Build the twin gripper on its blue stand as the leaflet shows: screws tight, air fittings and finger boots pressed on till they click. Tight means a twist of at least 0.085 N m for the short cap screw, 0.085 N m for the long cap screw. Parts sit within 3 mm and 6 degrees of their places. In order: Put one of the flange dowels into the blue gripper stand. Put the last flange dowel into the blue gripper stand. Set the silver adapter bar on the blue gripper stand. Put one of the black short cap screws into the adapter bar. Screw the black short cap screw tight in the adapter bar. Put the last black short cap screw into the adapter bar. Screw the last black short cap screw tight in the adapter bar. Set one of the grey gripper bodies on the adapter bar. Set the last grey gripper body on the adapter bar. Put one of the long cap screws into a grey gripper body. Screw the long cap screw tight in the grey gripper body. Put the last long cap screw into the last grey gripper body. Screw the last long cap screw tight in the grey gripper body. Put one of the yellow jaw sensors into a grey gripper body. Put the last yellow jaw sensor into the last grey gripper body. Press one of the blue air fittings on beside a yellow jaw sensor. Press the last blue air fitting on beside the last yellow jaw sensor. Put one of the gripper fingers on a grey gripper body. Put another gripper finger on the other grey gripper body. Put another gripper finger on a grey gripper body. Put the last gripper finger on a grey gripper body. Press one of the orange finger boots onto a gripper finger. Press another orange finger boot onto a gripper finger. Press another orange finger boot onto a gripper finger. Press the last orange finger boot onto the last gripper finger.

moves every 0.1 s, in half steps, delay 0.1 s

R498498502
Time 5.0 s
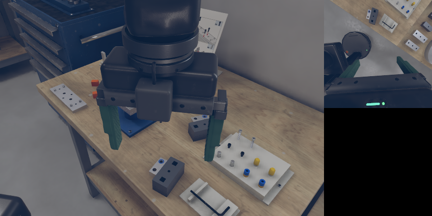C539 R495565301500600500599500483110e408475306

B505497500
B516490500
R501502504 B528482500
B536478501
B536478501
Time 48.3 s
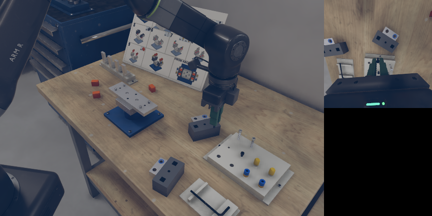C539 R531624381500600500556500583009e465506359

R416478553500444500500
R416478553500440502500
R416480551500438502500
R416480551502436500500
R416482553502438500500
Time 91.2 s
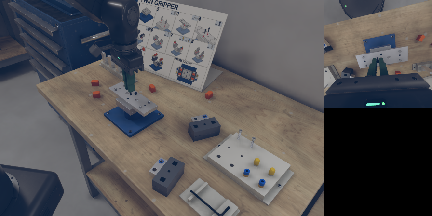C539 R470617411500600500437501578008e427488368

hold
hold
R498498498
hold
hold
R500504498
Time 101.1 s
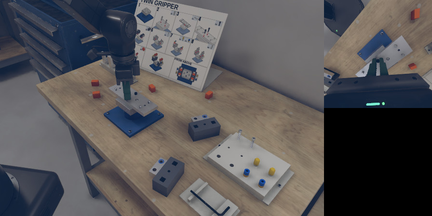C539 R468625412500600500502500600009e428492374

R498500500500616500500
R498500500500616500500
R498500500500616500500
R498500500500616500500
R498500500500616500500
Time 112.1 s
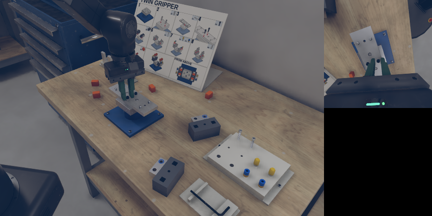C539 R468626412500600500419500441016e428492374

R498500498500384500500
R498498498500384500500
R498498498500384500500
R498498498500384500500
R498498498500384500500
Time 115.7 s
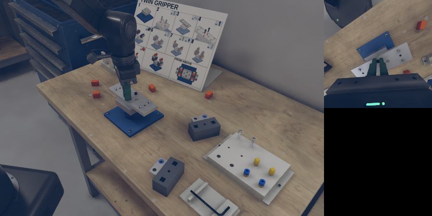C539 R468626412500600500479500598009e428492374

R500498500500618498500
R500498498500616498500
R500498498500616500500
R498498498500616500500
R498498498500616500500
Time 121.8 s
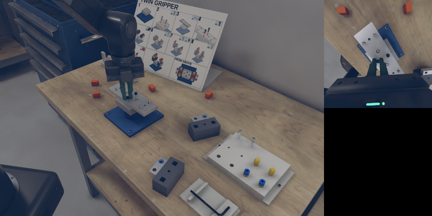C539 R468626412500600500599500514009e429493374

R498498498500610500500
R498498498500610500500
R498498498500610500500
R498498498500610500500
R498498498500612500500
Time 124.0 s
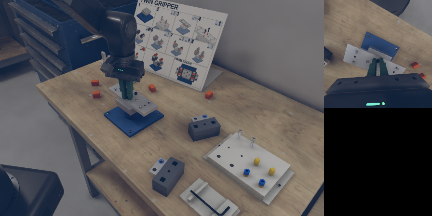C539 R468626412500600500405500530009e428493374

R498498498500500500540
R498498498500500500540
R498498498500500500540
R498498498500500500540
R498498498500500500540
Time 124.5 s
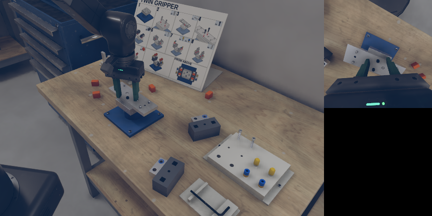C539 R468626412500600500405500530059e428493374

R498498498500500500536
hold
hold
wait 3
R500490500
R502478498502496500500
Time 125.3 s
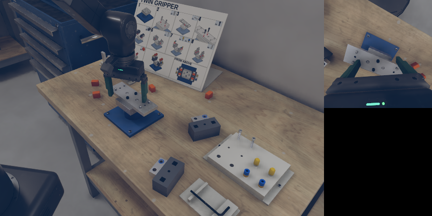C539 R468626412500600499405500530106e428492374

R513460494502468500500
R528448488500436498500
R547458483500418498500
R557478480500410500500
R559494480498406500500
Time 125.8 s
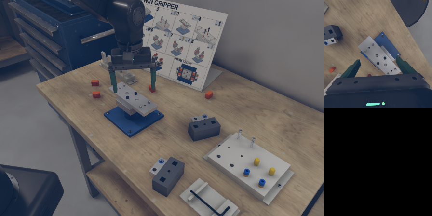C539 R476616409500600501402500480106e429489368

R557500482500404500500
R553504481500406500500
R551508481500406500500
R549510483500404498500
R547512483500406498500
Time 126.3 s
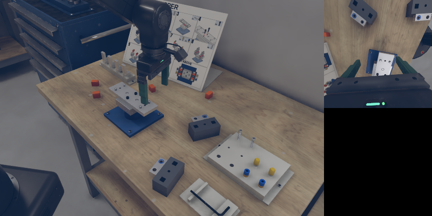C539 R492617405500600500456500410106e438492367

R547512484500406500500
R545512484500406500500
R545514484500404498500
R547514483500404498500
R547518483500406500500
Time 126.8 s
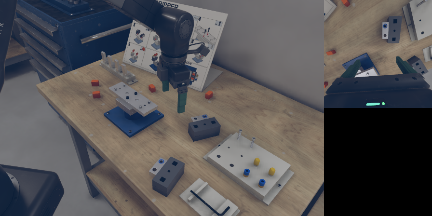C539 R505621400500600500545500411106e447497367

R547520484500406500500
R549522483500406498500
R551524481500406498500
R555528480500406498500
R555534480500410498500
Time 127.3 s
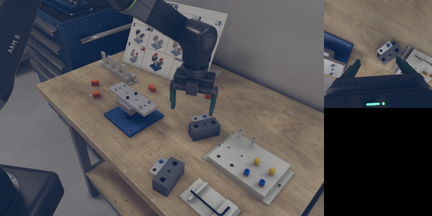C539 R520628396500600500598500481106e458504368

R543536484500428500500
R528530490500450500500
R513516494500474498500
R503504496500492498500
hold
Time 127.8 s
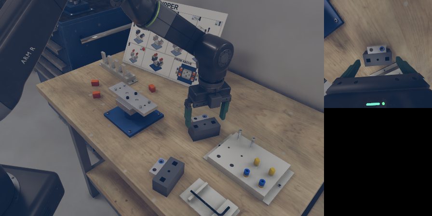C539 R529636393500600500595500530106e467513368

R498498500
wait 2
R498516498
R498534500
R498536500
R498524500
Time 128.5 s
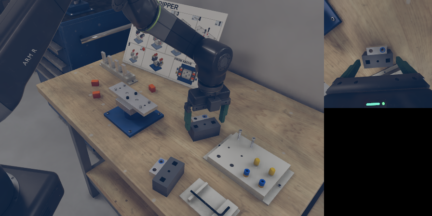C539 R529640393500600500595500530106e468515369

R496512497
hold
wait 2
R498498500500500500460
R498498500500500500460
R498498498500500500460
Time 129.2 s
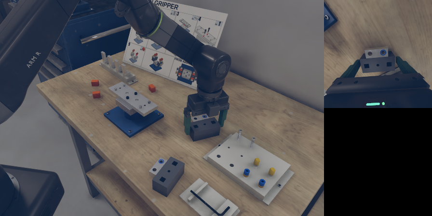C539 R529643393500600500595500530106e469517370

hold
R498498498500500500460
R498498500500500500490
R498496500500500500490
R498484500500500500490
R498468500
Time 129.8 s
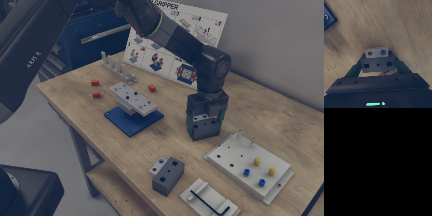C539 R529643393500600500595500530090e469517370

R498452498
R498446498
R498452498
R498464500
R498480500
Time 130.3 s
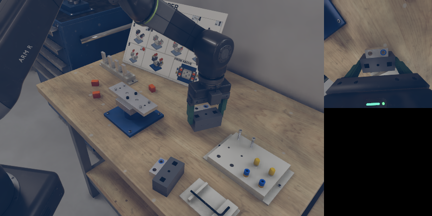C539 R529632393500600500595500530090e465511367

hold
R498496498
hold
R498492500
R492480503500498500500
R481466507500496500500
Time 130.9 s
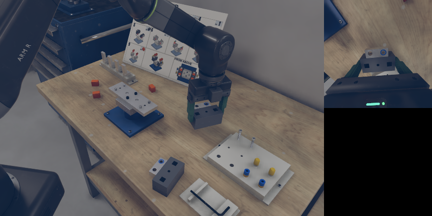C539 R529630393500600500595500530090e465510367

R457454518500492498500
R435450529500490498500
R422454535500488500500
R418462539500486502500
R415466540502484500500
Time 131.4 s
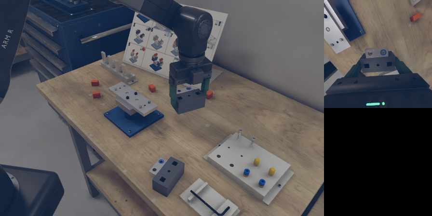C539 R514619401500600500592500539090e453501367

R413470540502482500500
R411474540500482500500
R411478542500484500500
R411482542500484502500
R411484540500482502500
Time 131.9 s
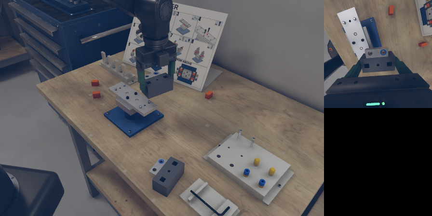C539 R490613412500600500585500553090e437493369

R411488542500484500500
R411494542502486500500
R413504540502486500500
R422512535500488500500
R444520524500492500500
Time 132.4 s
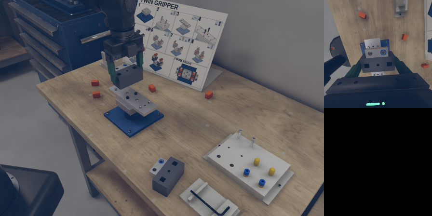C539 R466613424500600500576500565090e424490372

R470524512
R487514504500498502500
R496502499
hold
hold
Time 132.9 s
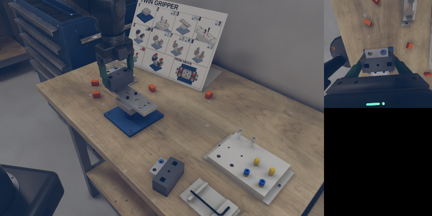C539 R460618427500600500574500568090e421492376

R500500500
R500504500
R498508498
R498510498
R498510498
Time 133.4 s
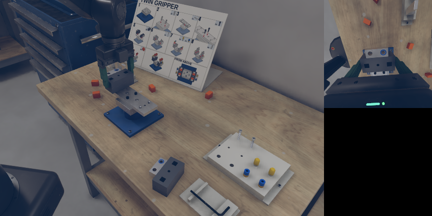C539 R460620427500600500574501568090e422492377

R498506498
R498500498
hold
hold
R498500498500500500516
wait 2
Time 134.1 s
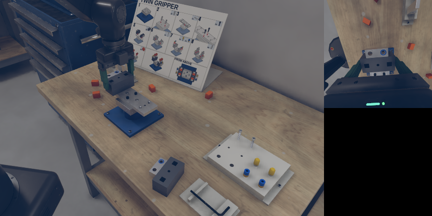C539 R460621427500600500574500568090e422493378

hold
hold
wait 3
R500474500
R501448496
R509440479
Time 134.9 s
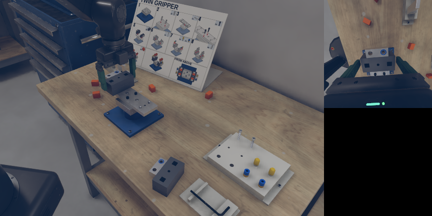C539 R460620427500600500574500568106e422492377

R520446458500498500500
R532466432500494500500
R543488411500492500500
R548506404500492500500
R546514404500492498500
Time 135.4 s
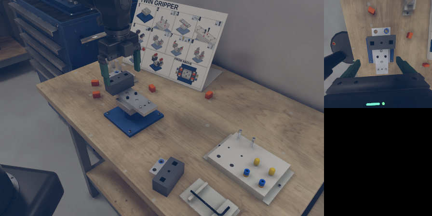C539 R467609413500600500571500570106e422485364

R546520406498492498500
R546524408498492500500
R544530407500490500500
R544532407500490498500
R543532409498490498500
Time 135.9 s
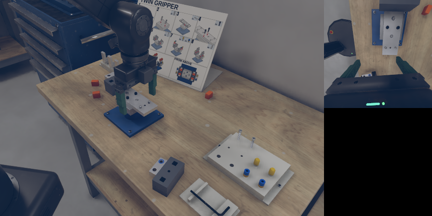C539 R480615387500600500565500576106e431484356

R545536410498492500500
R545540412500492500500
R543542413500492500500
R541544415498492498500
R537544423498494498500
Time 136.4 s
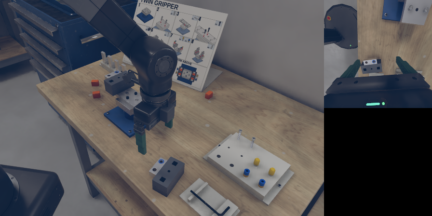C539 R493626362499600501558500581106e446488350

R526540443
R515532464500498500500
R507518483
hold
hold
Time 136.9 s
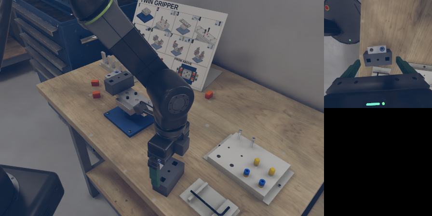C539 R500636348499600501555500583106e458494346

hold
hold
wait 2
R498500502
hold
hold
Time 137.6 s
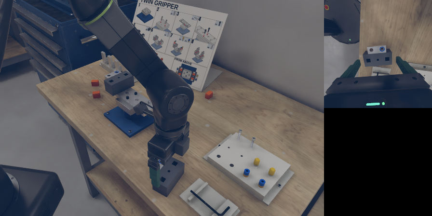C539 R500636349500600500555500583106e458494347

hold
R498516500
R498534500
R498536500
R498526500
R498512498
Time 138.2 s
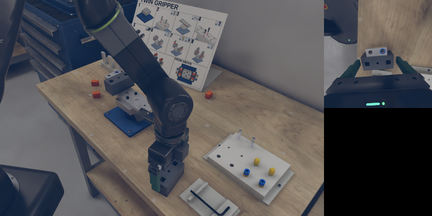C539 R500642349499600500555500583106e462498349

R498504498
hold
R498498500
R498498500500500498460
R498498500500500498460
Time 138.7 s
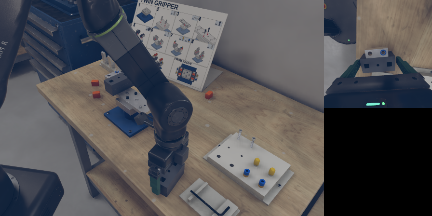C539 R500643348500600500555500583106e463500349

R498498500500500500460
hold
R498500500500500500460
R498500500500500500490
R498496500500500500490
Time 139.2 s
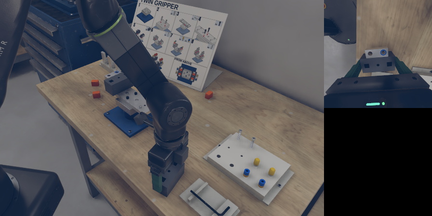C539 R500643348500600500555500583090e463499349

R498484500500500500490
R498470500
R498456500
R498446500
R498452500
R498466500
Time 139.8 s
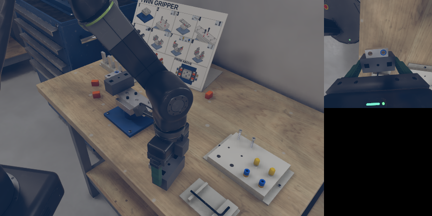C539 R500635349500600500555500583090e457494346

R500482500
hold
hold
hold
R491488517500522500500
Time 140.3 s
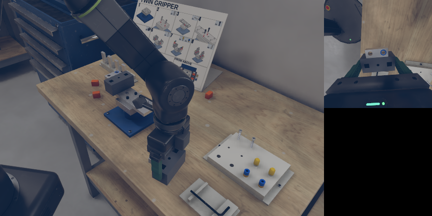C539 R500631349500600500555500583090e454492345

R485478536500546500500
R481472550500568500500
R482470556500588500500
R482472556500596500500
R482474552500596500500
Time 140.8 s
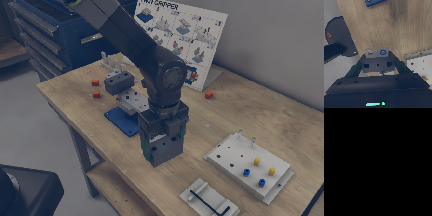C539 R496626359500600500589500546090e448489349

R483476548500596500500
R483476546500598500500
R484478544502598500500
R484478544502596500500
R484480544500596500500
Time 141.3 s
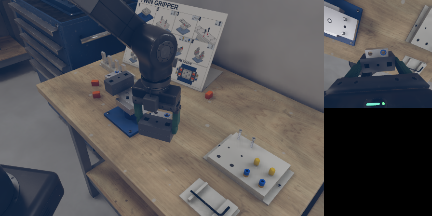C539 R492620373500600500589500455090e441487353

R484480544500596500500
R483480546500598500500
R483482546502598500500
R481484548502596500500
R480484552500596500500
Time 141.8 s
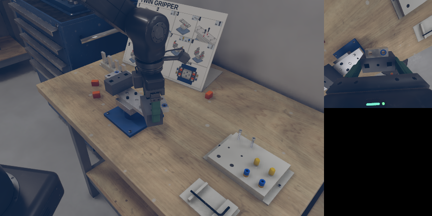C539 R488616386500600500517500401090e436486357

R480488558500596500500
R477496559500594498500
R481510548500576498500
R488518531502554500500
R494512513502530500500
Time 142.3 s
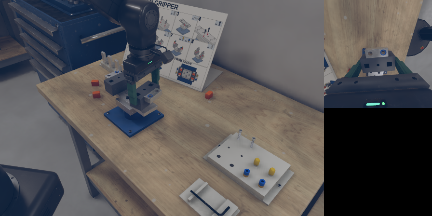C539 R483615401500600499436500423090e433488364

hold
hold
R498496498
hold
hold
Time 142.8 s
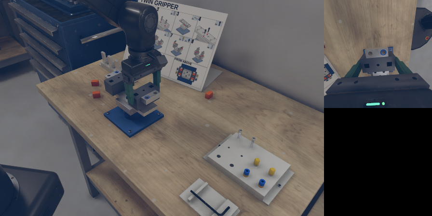C539 R482618403500600500426500432090e433489366

hold
R499494496
hold
hold
hold
R496500497
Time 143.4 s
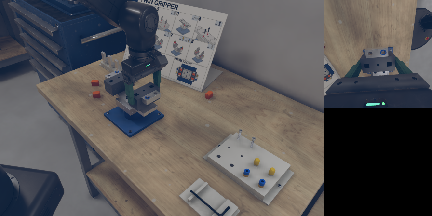C539 R482618402500600500426500432090e434489365

R496506497
R498508500
R498508500
R498508498
R498508498
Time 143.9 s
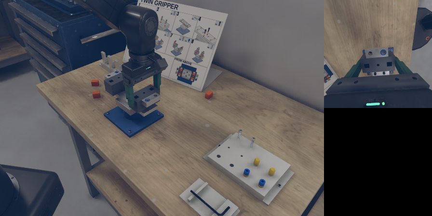C539 R482620402500600500426500432090e434490367

R498502498
hold
hold
R498500498500502500514
R498500498500502500512
hold
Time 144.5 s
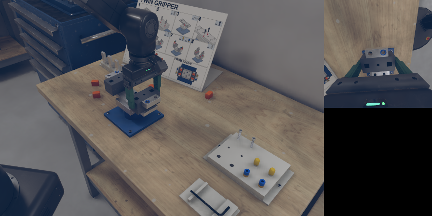C539 R482621402500600500426500433090e435491368

hold
hold
hold
hold
hold
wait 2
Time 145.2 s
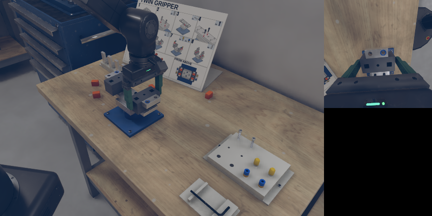C539 R482622402500600500426500433102e435491368

R498490500
R498476500
R496466499
R496464497
R498472498
hold
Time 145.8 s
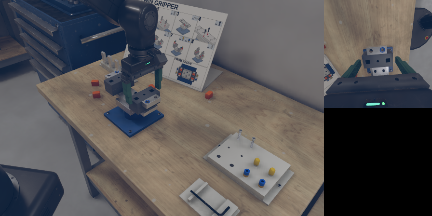C539 R482615402500600500426500433102e433488364

hold
R498498500
hold
R507494495500494500460
R522486491500484500460
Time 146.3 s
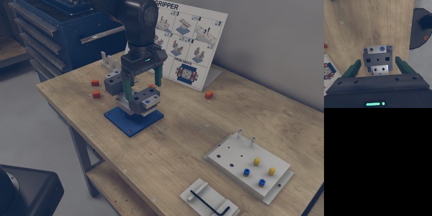C539 R482614402500600500426500433102e432488364

R547484483500470500460
R574490474500450500500
R593500471500432500460
R600506468500422500460
R598510468500414498464
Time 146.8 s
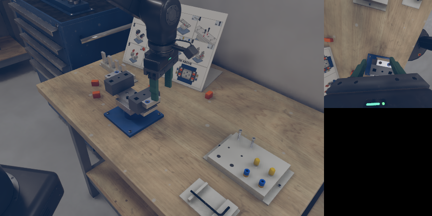C539 R498612397499600500457500410062e440490362

R596514467500408498500
R596516467500404498500
R595518469500404500500
R595522469500406500500
R595528469500410498500
